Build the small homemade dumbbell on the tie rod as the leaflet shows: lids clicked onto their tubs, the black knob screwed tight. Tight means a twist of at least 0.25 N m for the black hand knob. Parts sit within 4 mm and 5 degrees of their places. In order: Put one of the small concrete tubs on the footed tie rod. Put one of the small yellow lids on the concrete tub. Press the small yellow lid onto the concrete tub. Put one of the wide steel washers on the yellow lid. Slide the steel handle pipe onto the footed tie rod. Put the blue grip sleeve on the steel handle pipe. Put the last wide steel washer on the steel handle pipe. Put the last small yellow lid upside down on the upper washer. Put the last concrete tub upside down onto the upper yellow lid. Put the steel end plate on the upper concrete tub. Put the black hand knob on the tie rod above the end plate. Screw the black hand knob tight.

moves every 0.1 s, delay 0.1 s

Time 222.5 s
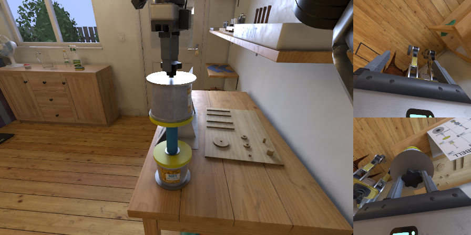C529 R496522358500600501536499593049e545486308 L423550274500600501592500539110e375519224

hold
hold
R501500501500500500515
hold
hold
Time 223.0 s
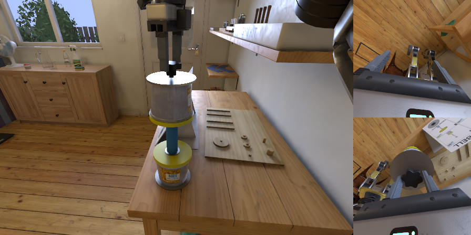C529 R496522358500600501547499588064e545486308 L423550274500600501592500539110e375519224

hold
R500500500500496500500
R500500500500477500500
R500500500500456500500
R500500500500446500500e502505504
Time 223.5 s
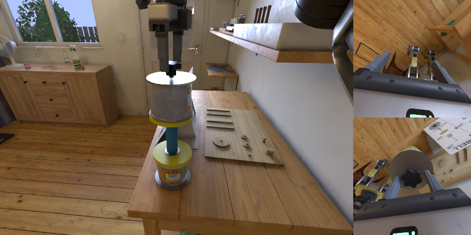C529 R496522358500600501534499594064e545486309 L423550274500600501592500539110e375519224

R500500500500445500500
R499500500500445500500
R500500500501444500500e502504504
R500500500501444500500
R500500499500444500500
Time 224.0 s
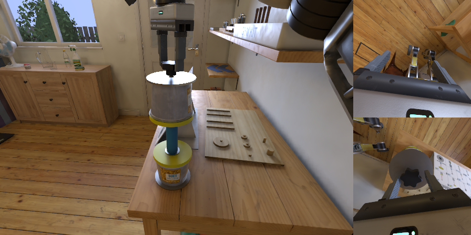C529 R496522359499600501437499578064e547489311 L423550274500600500592500540110e375519224

R500501500500445500500e500505504
R500500500500445500500
R500499500500445500500
R500500500500444500500e500504503
R500501500500444500500
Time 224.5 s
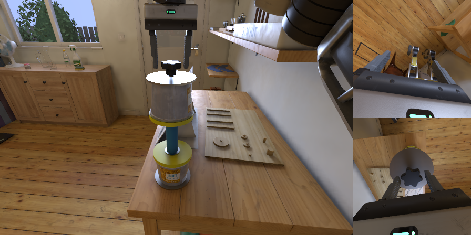C529 R496522358499600500401499486064e547492313 L423550274500600501592500539110e375519224

R500500500500445500500
R500500500501445500500e499503502
R500500500501444500500
R500500500500444500500
R500501500500445500500e499503502
